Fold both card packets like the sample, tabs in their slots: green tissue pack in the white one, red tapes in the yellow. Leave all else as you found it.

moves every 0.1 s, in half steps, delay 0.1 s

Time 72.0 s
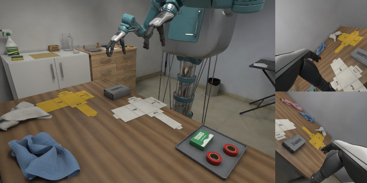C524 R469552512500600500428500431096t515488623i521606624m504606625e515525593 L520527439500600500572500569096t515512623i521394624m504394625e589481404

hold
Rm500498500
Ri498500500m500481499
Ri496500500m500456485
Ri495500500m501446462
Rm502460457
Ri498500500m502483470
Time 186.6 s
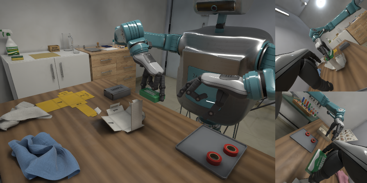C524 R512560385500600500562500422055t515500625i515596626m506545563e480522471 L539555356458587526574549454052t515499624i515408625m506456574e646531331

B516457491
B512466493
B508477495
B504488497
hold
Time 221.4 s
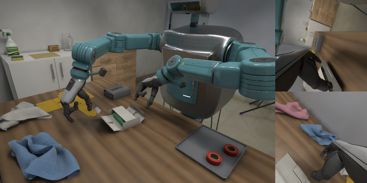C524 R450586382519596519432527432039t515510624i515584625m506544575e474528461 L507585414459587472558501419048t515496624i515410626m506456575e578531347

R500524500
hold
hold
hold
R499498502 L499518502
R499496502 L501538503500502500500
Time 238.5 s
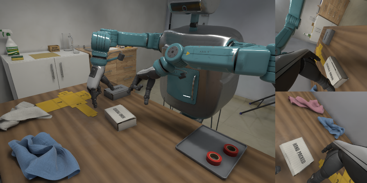C524 R467577407522592533448540425062t515494625i515598625m506544574e461526483 L502572400464590477568509428062t516505624i516400625m506457574e588522344

R507500481487466510500t500509493i500489487 L490502477524470494500i500503500
R505500481487466510500t500511486i500491485 L490504477523470496500i499503500
R505500483487466510500t501510485i500497492e497500507 L490502477525470497500
R506500485487466510500t500504491i501498495 L490502477525470497500t500504499i500501500e510510497
R506500485487466510500t499500498i500499499 L490502477523470496500t499502500i500501500m500500499
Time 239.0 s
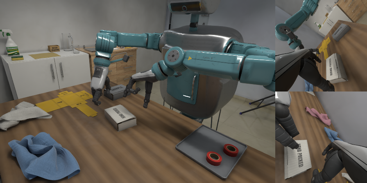C524 R468578402504596526471526408033t516514611i515579610m506544574e461527484 L500573394472595490586520452056t516503625i515407626m506457574e591527342

R504502484486466509500t499500501m500500499 L492502477523470496500t499497500m501500500
R505502483486466509500t500501498i500500499m500500501 L491504475525470497500t500497500m500500501
R507502483487466510500i500500499m500500501 L491504475525472497500t500498499m500500501
R506502485487466510500t500501498 L492504477525472497500t500498499
R504502484487466510500 L492502477523470496500t500497500
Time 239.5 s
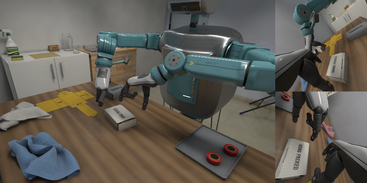C524 R469578397488598513500513401031t516515607i516578608m506544575e460529486 L498574388476597504595524482055t515502625i515408626m506457575e593530342

R504502484487466510500m500500499 L492504477524470494500t500500501i500501500m500500499
R504502484487466510500 L490502477525470497500t500501500m500500498
R504500484487466510500 L491504475525470497500t500499500i501500500m500500499
R504502484487466510500 L492504476523470496500i500499500
R503502486487466510500e498510506 L492504477523472496500t500499500e504504500
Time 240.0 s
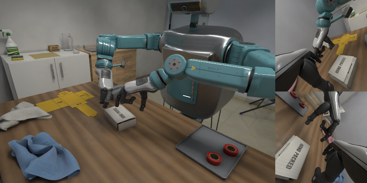C524 R469578392477597496530503405030t516516607i516578607m506544574e459533487 L495574383477595520597521514053t515500625i515409626m506456573e595534342

R503502486486466509500e499508504 L492504477525472497500m500500499
R503502486488468508500 L492504477525470497500
R502502490491480505500 L492504476524470494500
L492504476524470494500
L492504477525470497500
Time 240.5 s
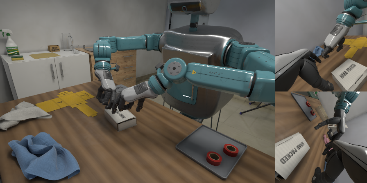C524 R470579388473594479555497416030t515516607i516578607m506544574e459536488 L493575377473590534590510543053t515499625i515408626m506456573e595536342

L494504478522472498500t500501500i500499500m500500501
L497502486514482497500i500498500m500500502
hold
L499500502500500500500
hold
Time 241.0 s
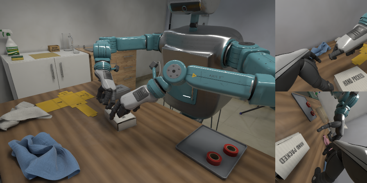C524 R470579388473594479555497417030t515516607i516578607m506544574e459536488 L491576373468585542580500560054t515500625i515406626m506457574e595538342

hold
B500498500
B500492502
B501483504
B501474506
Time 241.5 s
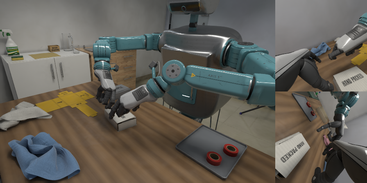C524 R469579389473594479555497417030t515516607i516578607m506544574e458536489 L491576374468585542580500560054t515500625i515406626m506457574e595538343

B501466507
B501458509
B502451510
B502445511
B502441513
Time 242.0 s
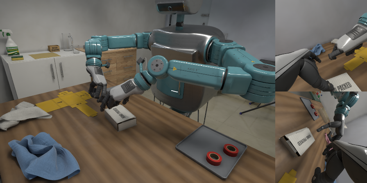C524 R457579402474594478558497419030t515516607i516578607m506544574e445536500 L479576388466585541578500563054t515500625i515406626m506457574e586538358

L500500500 B502437514
B503434514
B503432514
B503432515
B503432515
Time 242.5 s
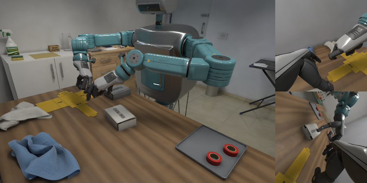C524 R437579422475594476562497422030t515516607i516578607m506544574e420536519 L460576409464585539574500567054t515500625i515406626m506457574e568538384

B502434514
B502437513
B502441513
B502446512
B502453510
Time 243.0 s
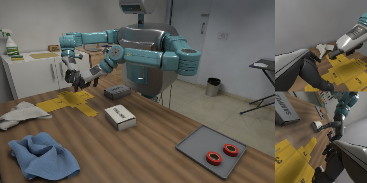C524 R417579440477594475566497425030t515516607i516578607m506544574e394536536 L441576429462585537571500571054t515500625i515406626m506457574e550538410

B502460509
B501467507
B501475505
B500483503
B500492502
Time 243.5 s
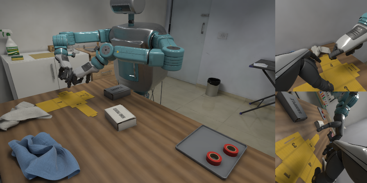C524 R406579450477594474568496427030t515516607i516578607m506544574e379536546 L429576439461585536569500573054t515500625i515406626m506457574e538538425

hold
hold
hold
hold
hold
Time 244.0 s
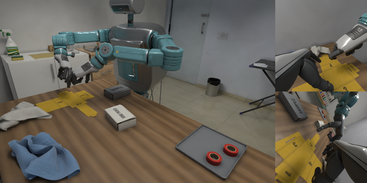C524 R405579450477594474569497427030t515516607i516578607m506544574e377536547 L429576439461585536568500573054t515500625i515406626m506457574e537538426

hold
L497526501
L496554505
L495568507500502500500
R495502496 L495566507
R474514479 L495564507
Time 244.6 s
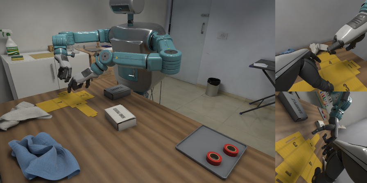C524 R405579450477594474569497427030t515516607i516578607m506544574e377536547 L428585440461585536569500573054t515500625i515406626m506457574e536543427

R451528459 L494564504500502500500
R438536450 L495554502e494522504
R439534452500502500500 L497538501e497514503
R462522470 L499518502e499508502
Le502502501
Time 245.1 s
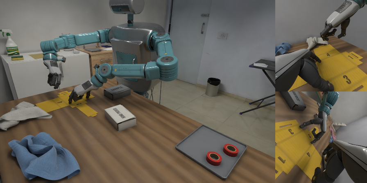C524 R393585441478594475568497427030t515516607i516578607m506544574e382540540 L427599441462585537570501572055t516501625i515406626m506457574e535550428

R498502499499500502500
R500500500 Lt498500500
Lt499500500m500500499
hold
L501510503m500500498
L505510510
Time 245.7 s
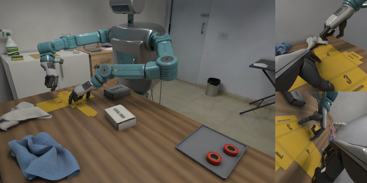C524 R392586439477594475568497427030t515516607i516578607m506544574e383541538 L427599441462585537570500572055t516501625i515406626m506456574e534550428

L507510520
L510510523
L512510524500502500500
L509510516
hold
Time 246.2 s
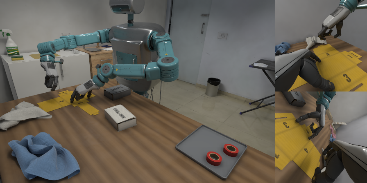C524 R392586439477594475568497427030t515516607i516578607m506544574e383541538 L429599445462585537570500571054t518499625i515405625m506456572e536551428

hold
L508510514
L512510524498502499500
L514510529
L514510529500502500500
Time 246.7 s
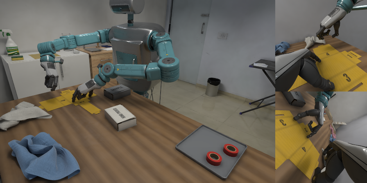C524 R392586439477594475568497427030t515516607i516578607m506544574e383541538 L430599447462585537571501571054t519499625i515404625m506456572e537551428

L513510527500502500500
L515510527
L514510529498502499500
L514510529498504499500
L514510529i500502500
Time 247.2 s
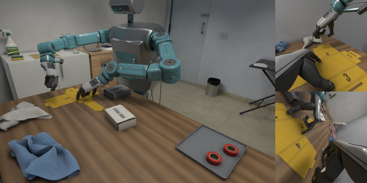C524 R392586439477594475568497427030t515516607i516578607m506544574e383541538 L433599454462585538572501569053t519499625i515404625m506456572e538553429

L514510529500502500500
L514510529e502504501
L513506527498502499500e500502500
L508494518499502497500t496502499i500502500
R500504500 L505484509
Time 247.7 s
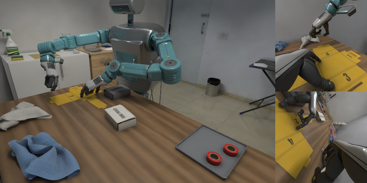C524 R392586439477594475568497427030t515516607i516578607m506544574e383541538 L436599460463585539573501568053t519499625i515405625m506456572e539554429

R500528500 L501482503t498500499
R498550499 Lt499501500i500499500m500500502
R498542499
hold
hold
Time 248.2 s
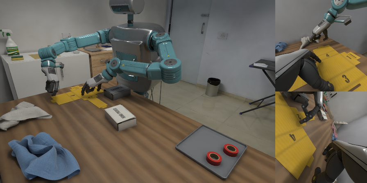C524 R392594439477594475568497427030t515516607i516578607m506544574e384545538 L437597462464585539574500568055t515501624i515406625m506457574e539553429

hold
R500502500
L501500498
R502500501
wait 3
L496508499500496500500
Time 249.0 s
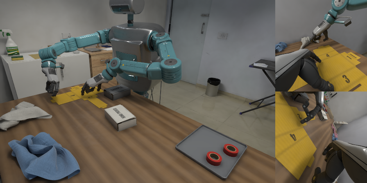C524 R392594439477594475568497427030t515516607i516578607m506544574e383545538 L437596462464585539574500568055t515501624i515406625m506456574e539553429

R500504500 L494514498499492502500
R502528501500498500500 L496518500
R504548501500494500500 L497518501
R504538501 L499514502
R501514498 Lt499498500
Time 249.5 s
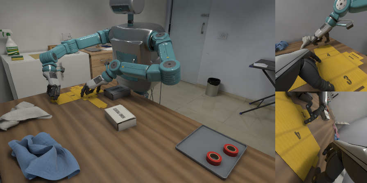C524 R392600440477594474570497429030t515516607i516578607m506544574e384548538 L436599461462585537571501570056t516502624i515406625m506456574e538555430

Lt498498500
Lt498498500
R500500500
R500502500 L499514502t497497500
R497506501 L499516502
R497512501 L501518503
R498516499 Lt496496501i499500500
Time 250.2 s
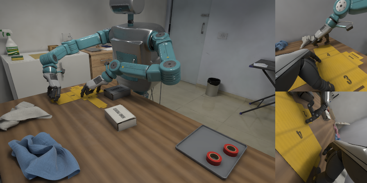C524 R393601440477594474570497429030t515516607i516578607m506544574e385549538 L436599461462584538572501570056t517502624i515406625m506456574e538555429

R501514498
R501508498 L499518504t495496501i499500500
Lt495495500
Rt501499500 Lt495495500
hold
Lt494495500
hold
Lt494494500
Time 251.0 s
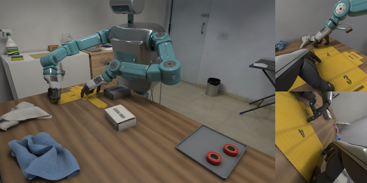C524 R392603440477594474570497429030t515516607i516578607m506544574e385551538 L436599461462584538572501570056t516502624i515406625m506456574e538555429

Lt494494501
R498506499t501502500i500497500
Rt501505499i500495500 Lt494493501
Ri501495500
Rt501505500i500495500 Lt494493500
Ri501495500
Rt500500501i500495500
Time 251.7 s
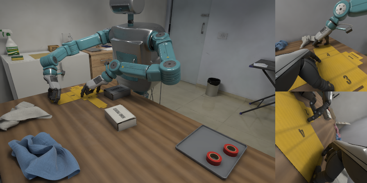C524 R393603439477594474570497429023t516520606i517573607m506544574e385551538 L436599461463584538572500570056t516502625i515405625m506456574e538555429

Rt500497500i500498500 Lt493493500
Rt500501500i500497499
Rt501505499i501495498m500500497
Rt501508498i501492497
Rm500500497
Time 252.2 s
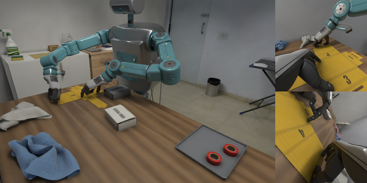C524 R392603440477594474570497429022t516521606i517571608m506544572e385551538 L436599461463584538572500570056t515501624i515405625m506456574e538555429

Rt501509498i502490497m500500497 Lt493492501i500501501
Rm500500497
Rm500500497
Li501500500
Rm500500497 Li500499500
Lt493493500
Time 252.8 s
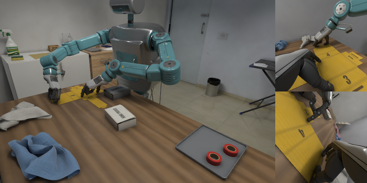C524 R392603440477594474570497429021t516521607i517571608m506544567e385551538 L436599461463584539572500570055t515501625i515405626m506456574e538555429

Rm500500497 Li500499499
R498500499497500501500 L500520500t493493499i500499499
R497492497
R497478497494500504500m500501499 Li500502500
R500464500490500509500
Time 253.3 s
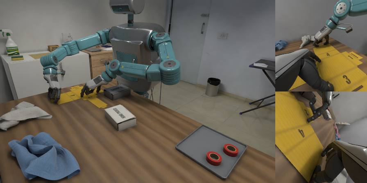C524 R392602439477593473570497429021t516521607i517571608m506544564e385551538 L436599462463584539572500570056t515501624i515404625m506456574e538555429

R502456505488500515500
R509450510485500516500t501506498i501494498e475466527 Li500502500
R514448514485500518500t500505499i500496499 Li500502500
R514460514486500514500t500498502i499499503m500499511
R506482507t500500502i499499503 Lt493492501
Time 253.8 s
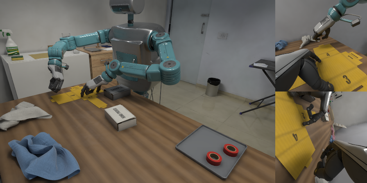C524 R394589441464585461570497429004t517532604i519559604m506545564e379544544 L436599462463584539572500570055t515501624i515406625m506456574e538555429

R500498500t501502502i500498503
Ri500496501
Rt500504500i500495500 L498502499500500500500
R498502499t500504500i501495500
Rt500504500i501495500 Lt494494500i499501501
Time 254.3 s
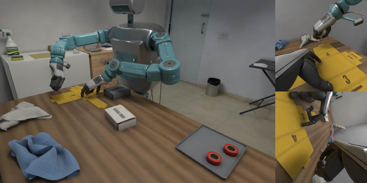C524 R395588442463584460570497429000t518534607i519555608m506544574e378543546 L436598462464584540572498570052t512498625i515406625m506456574e538554429

Rt500503500 Lt497496500i500499500
Rt500503499i500498499
Rt500501500i499504500 L501506498t498497500
Rt500495500i499510499 Lt499498500
R500500500t499489501i498514500
Rt499485500i498516500 Lt500499500
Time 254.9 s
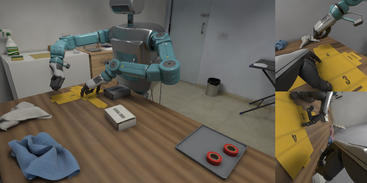C524 R394588442463584460570497429000t518537607i519556608m506544574e378543546 L436598462463584539572499570052t512498625i515406625m506456574e538555429

Rt499483500i498517500
Rt497488501i498513500 Lt501500500
Rt499493500
Lt501501500
Lt501501500
